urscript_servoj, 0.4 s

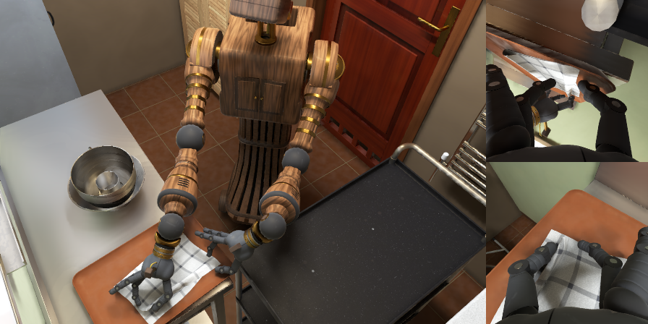R joints 70 -7 25 -21 -47 103, 935 -193 37, 76 -15 -63, -8 -99 15, 34, tips 0 -26 145, 23 102 129, 0 25 147, -23 102 129. L joints 56 -11 55 35 -85 -116, 771 -32 38, 28 -69 -67, 68 63 -37, 35, tips 0 27 145, 23 -99 132, 0 -26 146, -23 -99 132. Torso joints 641. Camera 1288 154 1180, -62 -12 -77, -19 98 0
servoj([1.2252, -0.1180, 0.4362, -0.3675, -0.8196, 1.8019]) # right
rq_move(187) # right
set_thumb([0.000, -0.026, 0.145]) # right
set_index([0.023, 0.102, 0.129]) # right
set_middle([0.000, 0.025, 0.147]) # right
set_ring([-0.023, 0.102, 0.129]) # right
servoj([0.9710, -0.1858, 0.9597, 0.6070, -1.4808, -2.0189]) # left
rq_move(184) # left
set_thumb([0.000, 0.027, 0.145]) # left
set_index([0.023, -0.099, 0.132]) # left
set_middle([0.000, -0.026, 0.146]) # left
set_ring([-0.023, -0.099, 0.132]) # left
set_torso([0.641])

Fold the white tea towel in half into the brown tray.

servoj([1.2349, -0.1240, 0.4173, -0.3769, -0.8135, 1.8137]) # right
rq_move(185) # right
set_thumb([0.000, -0.027, 0.145]) # right
set_ring([-0.023, 0.103, 0.129]) # right
servoj([0.9849, -0.1807, 0.9392, 0.6133, -1.4752, -2.0238]) # left
rq_move(185) # left
set_index([0.023, -0.103, 0.128]) # left
set_ring([-0.023, -0.103, 0.128]) # left
